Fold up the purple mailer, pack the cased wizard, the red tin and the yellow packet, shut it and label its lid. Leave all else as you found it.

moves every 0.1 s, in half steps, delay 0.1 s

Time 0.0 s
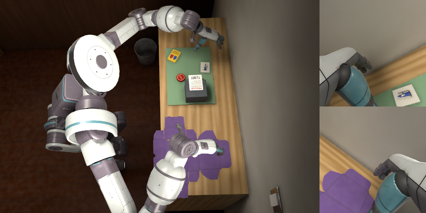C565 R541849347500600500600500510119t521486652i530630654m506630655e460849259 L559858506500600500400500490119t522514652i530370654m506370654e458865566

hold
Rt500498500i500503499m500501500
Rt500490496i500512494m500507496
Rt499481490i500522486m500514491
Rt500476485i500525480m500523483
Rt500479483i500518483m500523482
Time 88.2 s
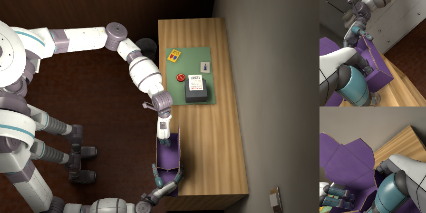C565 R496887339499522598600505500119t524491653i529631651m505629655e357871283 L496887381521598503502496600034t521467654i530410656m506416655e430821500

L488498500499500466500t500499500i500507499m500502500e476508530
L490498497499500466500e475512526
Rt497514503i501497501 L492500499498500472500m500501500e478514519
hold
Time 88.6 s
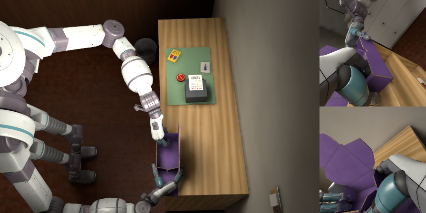C565 R496887339499522597600505500119t523490653i529631651m505630655e357870283 L495886381543590503500496600029t521467654i530417655m506418655e425822505

L498500500499500494500i499502499
Lm500499500
Lt500495499m500503500
Lt500494499i501500500m500504500
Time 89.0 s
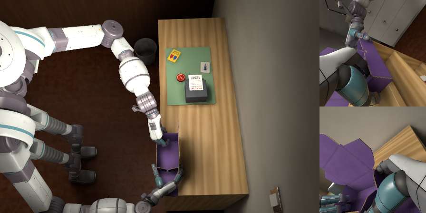C565 R495887339499522597600505500119t521490653i530631651m506630655e357870283 L494886381547588503500497600028t521466654i529418654m506418654e423824507

Lt500494500i501500500m500505500
Lm500505500
Lt500497500m500499500
Lt500496500m500499500
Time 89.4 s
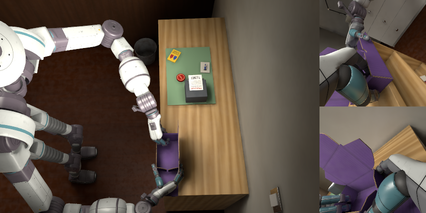C565 R495887339499522597600505500119t521490653i530631652m506630655e357870283 L494886381547588503500497600019t521460653i530418654m506423655e423824507

Lt500495500
Lt500497499i500502500m500503499
Lt501490496i499508498m500506498
Lt502483493i499513496m500509497
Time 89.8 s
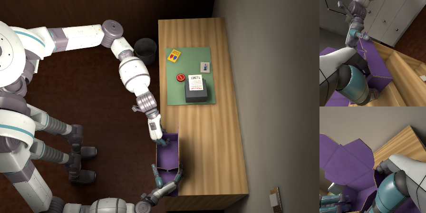C565 R495887339499522597600505500119t521490653i530631651m506630655e357870283 L494886381547588503500497600017t521458653i530418655m506422654e423824507

L500500500t502484495i500509497m500506498
Rt501515503i500498501 Lt502485495m500505498
Lt502485495i500503499
Lt502484494i500505499m501505498
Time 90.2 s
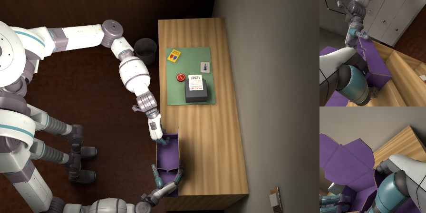C565 R496887338498522597600505500119t521491653i530632651m506630655e357870283 L494886381547588503500497600005t522452651i530427652m506427653e423824507

L500498500494500501500
L500498502484500500500t502483494i500507498m501507498
L499500504474500500500
L499502506470502500500t502485495i500505498
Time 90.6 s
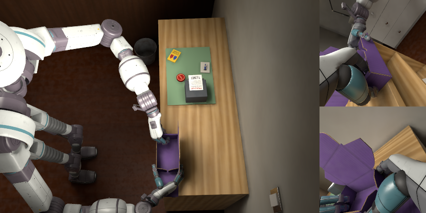C565 R496887338499522598600505500119t522492653i529633651m506630655e357870283 L494886381547588497500503600004t522451651i530427652m506426654e422825509

L499500506476500499500t502483494i500507498
L502498502486500500500m500509496
L500500498498500500500t502483494i499508498m500510496e502496502
L501504496510500499500e513494490
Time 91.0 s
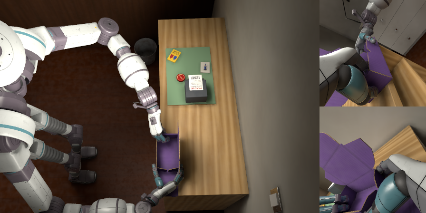C565 R496887338499522597600505500119t522492653i529633651m506630655e357870283 L494886382547587485500517599004t521451651i530427653m506426654e416827514

L499506494516500500500
L499506494518500500500
L501510496518500500500
L501514496520498499500
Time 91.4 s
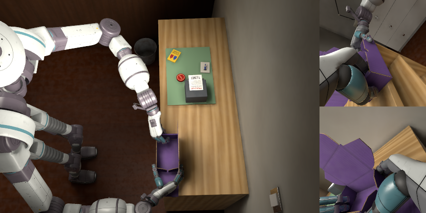C565 R496887338499522597600505500119t521492653i530633651m506630655e357870283 L494886381547588494500507600004t521452652i529428653m506427654e419826511

L502514498516498502500
L502514498
L502514500504500501500
hold
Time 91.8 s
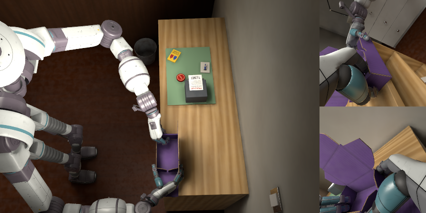C565 R495887338499522597600505500119t521492653i530633651m506630655e357870283 L494887381547588501500499600004t521452652i529428653m506428654e422825508

hold
Rt501506502i500498501m500494501
Rt500499500i500499500m500499500
Ri500500499m500501500
Ri500501499m500501499
Rt501501500i500502499m500501499
Ri500502499m500501499
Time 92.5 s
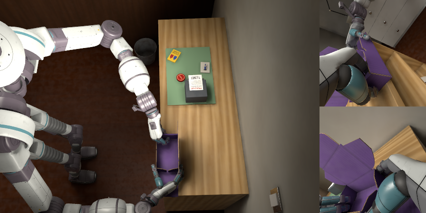C565 R495887338499522597600505500119t520489653i530633650m506632654e357870283 L494887381547588501500499600004t521452652i529428653m506428654e422825508

Rt501496499i500505497m500504497
Rt501487494i500510493m500508494
Rt501485492i500511493
Rt501487493i500507496m500503498
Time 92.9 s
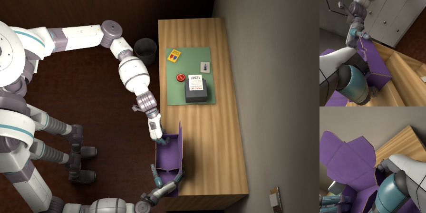C565 R495887339499522597600505500119t521484651i530639647m506637651e357870283 L494887381547588501500499600004t521452652i529428653m506428654e422826508

Rt500497498i500501500
Rt502502501i500498502m500499501
Rt501504502i500497503
Rt500502501i500497502
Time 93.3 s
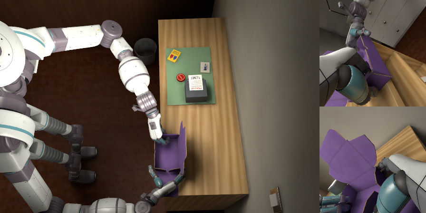C565 R495887339499522597600505500119t522475646i530645644m506640649e357870283 L494887381547588501500499600004t521452652i529428653m506428654e422825508

Ri500497502
Ri500497502 Lt503481493m500508496
Ri500497502
hold
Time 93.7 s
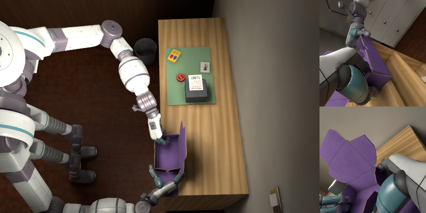C565 R495887339499522597600505500119t522477647i530641647m506640649e357870283 L494887381547588501500499600004t521452652i529428653m506428653e422825508

R501494478
R500478441498498498500t500503501i500496502m500498501
R498468415495496495500t500509503i500493503m500496501
R496470414493492491500t500517505i500489504m500493502
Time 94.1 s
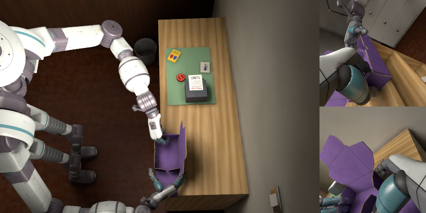C565 R495884331498523597600504501119t522478647i529638649m506639650e357869281 L494887381547588501500499600004t521452652i529428653m506428653e422826508

R492482426488486486500t500498499i501500500m500500501
R491486437483482480500t500496499i501500501m500498502
R490490443483480478500t500497501i500499503m500496504e522474469
R488490445483478478500t500505504i500493504m500496503
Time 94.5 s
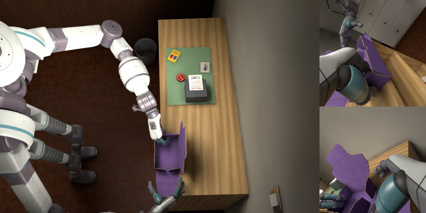C565 R493880317492533594599494510119t522482649i530634651m506635652e359864274 L494887381547588501500499600004t521452652i529428653m506428653e422825508

R488490455481478476500t500509504i500490503m500494502
R491486475481478476500t500505502i500496502m500494501
R494484497479478477500t500505501i500496500m500492500
R496480515478476475500t500507500i500495500m500495500
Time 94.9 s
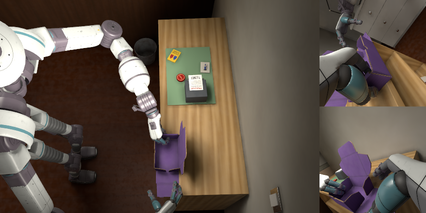C565 R490878309485546587594480527118t522489653i530627654m506627655e363860269 L494887381547588501500499600004t521452652i529428653m506428653e422826508

R497476525478476475500i500493500m500495500
R498476529480476474500t499505500i500494499m500495500
R498478529480478474500t499506500i500498499m500495500
R498478529478478475500t500506500i500496500m500495500
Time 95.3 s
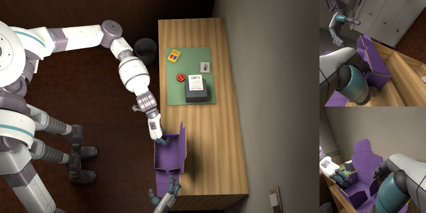C565 R489874314482564575582467548100t521498653i530617655m506620654e369857267 L494887381547588501500499600004t521452652i529428653m506428653e422826508

R496478529478478475500t500506500i500496500m500495500
R496476531478476475500t500506500i500495500m500495500
R496478531480476474500t500506500i500496500m500493500
R498478531480476474500t500505500i500496500
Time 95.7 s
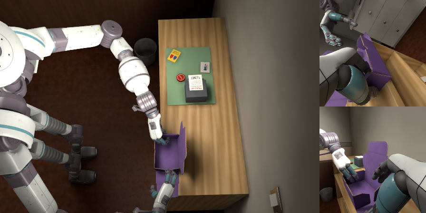C565 R488870319483576563568463563088t521505653i530613655m506614654e371855266 L494887381547588501500499600004t521452652i529428653m505428653e422826508

R502484540480476474500t500505500i500495500m500495500
R509486551480478474500t500505500m500495500
R517492564478478475500t500505500i500495500m500495500
R522494574478476475500t500504500i500495500m500495500
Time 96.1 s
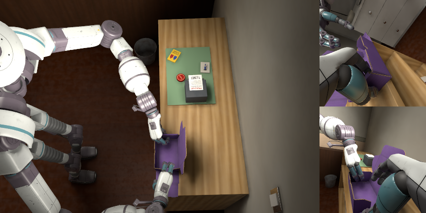C565 R489867327489586549549462578076t521511653i530607655m506607654e376853266 L494887381547588501500499600004t521452652i529428653m505428653e422826508

R525498579480476474500t500504500i500493500m500495500
R525500581480478474500t500504500m500495500
R525500579480478474500t500507500i500495500m500493500
R523498580480478474500t500504500i500495500
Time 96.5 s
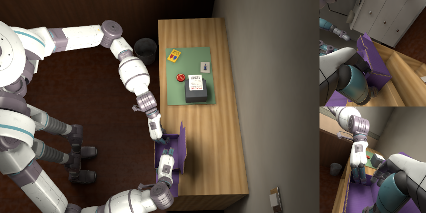C565 R494867343499594535529467590065t521516653i530600655m506601655e386852272 L494887381547588501500499600004t521452652i529428653m505428653e422826508

R523502580480478474500t500506500i500495500m500495500
R522510584480478474500t500503500i500495500m500495500
R520522588483480478500t500506500i500495500m500495500
R517534595485484480500t500503500i500495500m500495500
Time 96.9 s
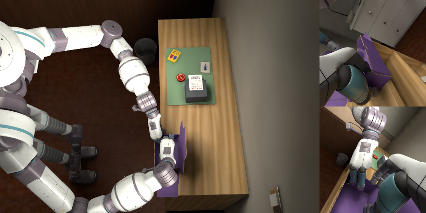C565 R498868359511597522509477597052t521521653i530594655m506594655e396852279 L494887381547588501500499600004t521452652i529428653m505428653e422826508

R514534575490490485500t500503500i500495500m500495500
R507520539495494493500t500503500
R503504508t500499500i500499500m499500500
Rt500506499i500495499m500498499
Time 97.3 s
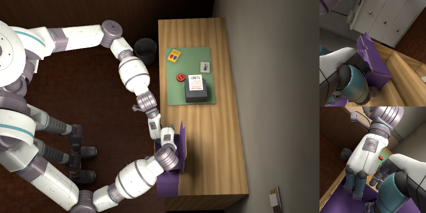C565 R501873371518597516500483599043t521525653i530589655m506589655e401853286 L494887381547588501500499600004t521452652i529428653m505428653e422826508

Rt500501500i500499500m500499500
R502504500t500501500i500499500m500499500
R506512501t500506499i500497499m500498499
R508522503t500501500i500501500m500501500
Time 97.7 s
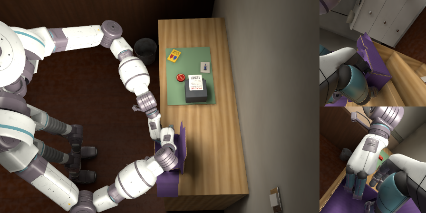C565 R501873371518597517500483599040t521527653i530587654m506588654e401853286 L494887381547588501500499600004t521452652i529428653m505428653e422826508

R506528501
R504528499t500497501m500501501
R502528500
R502538500
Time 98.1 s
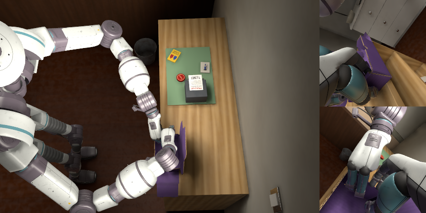C565 R501876371518597518500482598039t521528653i529587654m506588654e400854287 L494887381547588501500499600004t521452652i529428653m505427653e422826508

R502548500i501502501
R504554499
R504556499i501503502
Lt505482494i501507498m501509496
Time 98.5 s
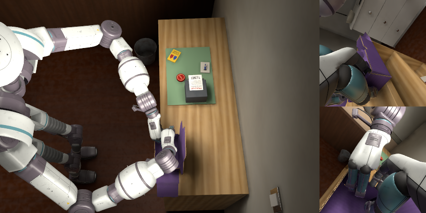C565 R501877371518596521500479598040t521527653i529587653m506588655e399855288 L494887381548588501500499600004t520452652i529427653m505427654e422826507

Ri501503503
Ri502503503
hold
R503550504i502504503 L502510500
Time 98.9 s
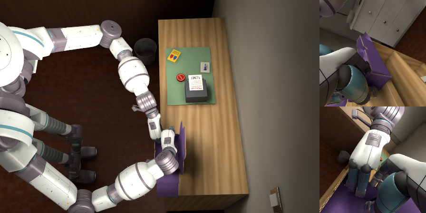C565 R501877371518596522500477597040t521527653i529587654m506588655e399855288 L494887381548588501500499600004t520452652i530427653m506427654e422826507

R502546502 L502504500
R502540502 L502502500t502491497i500503499m500505498
R502536502i503504502 Lt499500500i500501500m500501500
R502534502 L502502500t500501500i500499500m500499500
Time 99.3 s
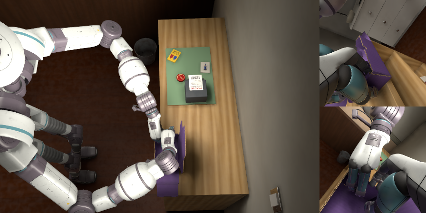C565 R501877371517596522500478597041t521527653i529589655m506588655e399856287 L494886381547588502500498600005t520452652i530427653m506427654e422826508

hold
R500532500i502497500 Lt501498499i500498500m500498500
Ri501491499 Lt500498499i500498500m500498500
Ri501487499 Lt500501499i500494500m500495500
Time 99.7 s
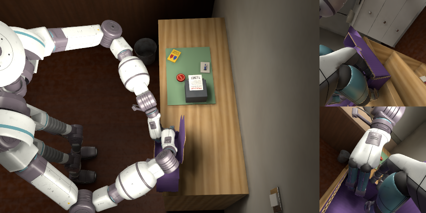C565 R501877372518596521500479598046t521527653i531600657m506588655e399856288 L494887382547588502500498600012t521458653i530426653m506426654e422826508

Ri501484498 Lt500507499i500490500m500492500
Ri501483498 Lt500509499i500491501
Ri500481497 Lt500509500i500495501m500496501
Ri500483497 Lt501504501i500500501
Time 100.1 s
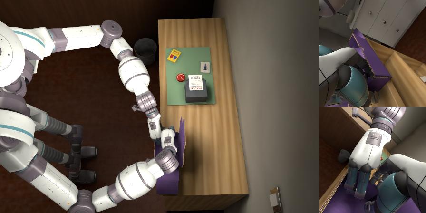C565 R501877371518596521501479598043t521527653i531593655m506588655e399855288 L494886381547588502500498600028t521465652i530416654m506418654e422826508

Ri500488498 Lt501500501
Ri500502500
Ri499508501
R496502501
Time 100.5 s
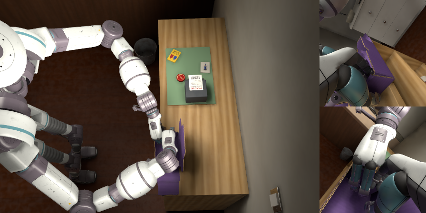C565 R502880371518597518500482598037t521527653i530581653m506588655e399856288 L495886381547588502500498600029t521467653i530417655m506417655e422826508

Ri500505501
Ri500502501
hold
R500504502498500500500
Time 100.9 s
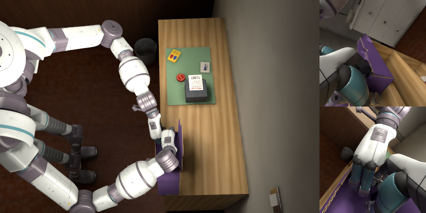C565 R501880371518597517500483599040t521528653i530588655m506588655e399855287 L494886381547588502500498600029t521467653i530417655m506417655e422825508

R499500506494498501500
R499498510492498501500
R500500512492498501500
R500502514492498499500 L484478504e500486512
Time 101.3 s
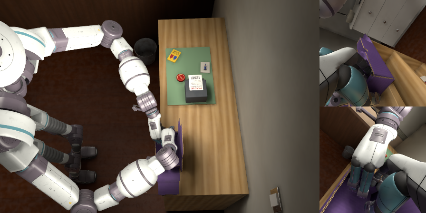C565 R501880372517598513500487599040t521528653i530588655m506588654e401854288 L494886381547588502500498600029t521467653i530417655m506417655e422825508

R500500512492498499500m500501500 L465442511t500501500m500499500e496474529
R499500510 L454420516498498502500t500505500i500496500m500496500e491468540
L450428517495496507500t500508500i500493500m500492500e487476538
L463450523487490512500t500510500i500490500m500490500e477486539
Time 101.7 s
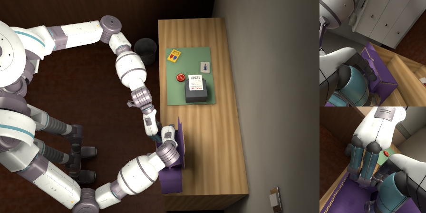C565 R502880374518598509498491600040t521528653i530588655m506588654e403853289 L487875384546589501499499600034t521470653i530415655m506415655e421821512

L476472534482486519500t500511500i500489500m500489500
L486492544477482523500m500492500
R500502500498500500500 L488498548475480526500
L489504550475480526500
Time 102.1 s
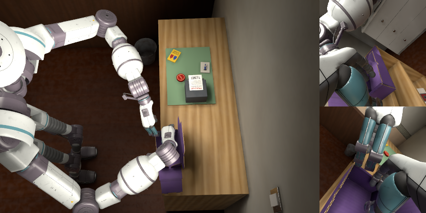C565 R502880374518598509498491600040t521528653i530588655m506588654e403853289 L482870390535593494488511599058t521481653i530403655m506403655e415820521

L488502548475480526500e452496547
L488502548475480526500e452494547
R500502500 L488502548475478526500m500501500e452494545
L490504546475478524500t500503500i500497500m500497500
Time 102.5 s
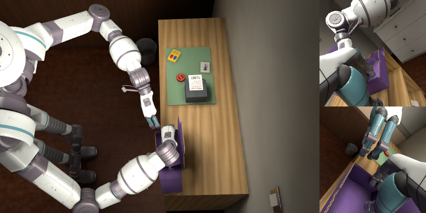C565 R501880374518598509498491600040t521528653i530588655m506588654e403853289 L479869399520596481471524593059t521482653i530402655m506402655e405819531

L495502539475480524500t500507500i500493500m500493500
L500506530475480524500t500510500i500490500m500490500
L507510521475480526500t500511500i499489500m500489500
L511512519475480526500t500511500i499489500m500489500
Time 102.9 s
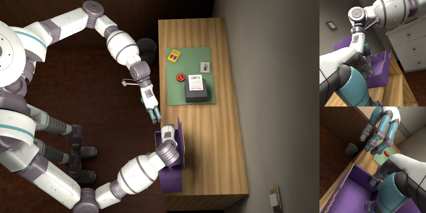C565 R501880374518598509498491600040t521528653i530588655m506588654e403853289 L477870406508594466453534582075t521490653i530394655m506394655e396819537

L512512516475480524500t500511500i500489500m500489500
L510512517475480524500t500511500i500489500m500489500
L510512515475480524500t500509500i500492500m500492500
L510510515475480524500
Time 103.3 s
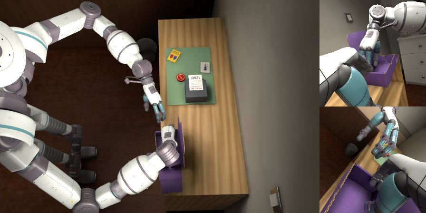C565 R501880374518598509498491600040t521528653i530588655m506588654e403853289 L479872409497587450437537568104t521504653i530379655m505380655e391822539

L510512515475478524500
L510514517475478526500
L510514517475480526500
L510512515475480524500
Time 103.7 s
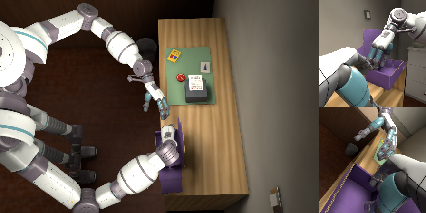C565 R501880374518598509498491600040t521528653i530588655m506588654e403853289 L481873411492576435421535551110t521507653i530377655m505377655e386826539

L508514513475480524500e478514501
L508514515475480524500e485502506
L508512515475480524500t500501500i500499500m500498500e489498508
L508512511477478525500t500504499i500496500m500495500e493500505
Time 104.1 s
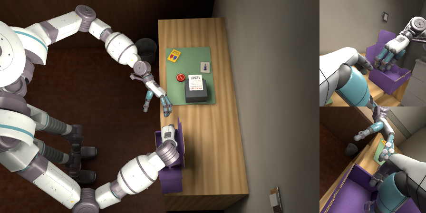C565 R501880374518598509498491600040t521528653i530588655m506588654e403853289 L483875414490561421410528533110t521507653i530377655m505377655e382829539

L508510503477478525500t500506498i500495499m500493499e494502501
L511506488475480524500i500495499e503504495
L511502474475480524500e511508488
L511500466475480524500t501501500e514512486
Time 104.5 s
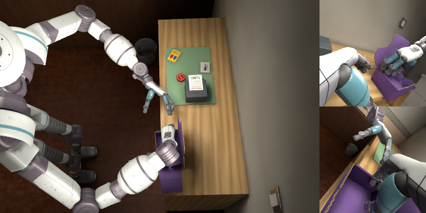C565 R501880374518598509498492600040t521528653i530588655m506588654e403853289 L485876413493545411403516516119t521513652i530371654m505370654e381830540

L513496462475480524500e512516482
L513500462475478524500
L511496460477478523500
L506500473484484518500
